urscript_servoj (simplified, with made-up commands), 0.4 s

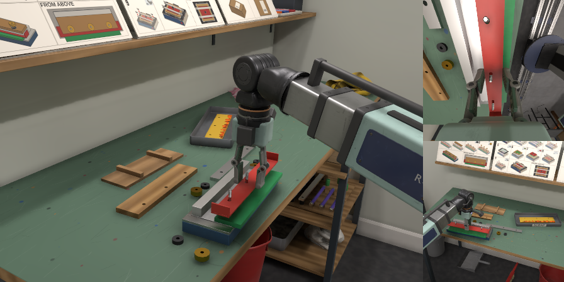R joints 19 102 50 50 0 -102 -113, 569 -175 75, 0 0 -100, -100 -8 0, 37. Torso joints 495. Base. Camera 235 565 469, 47 -81 -36, -86 -51 3
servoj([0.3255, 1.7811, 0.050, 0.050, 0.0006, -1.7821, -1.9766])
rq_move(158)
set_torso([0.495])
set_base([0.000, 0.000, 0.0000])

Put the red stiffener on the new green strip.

servoj([0.3255, 1.7622, 0.049, 0.049, 0.0006, -1.7632, -1.9766])
rq_move(181)
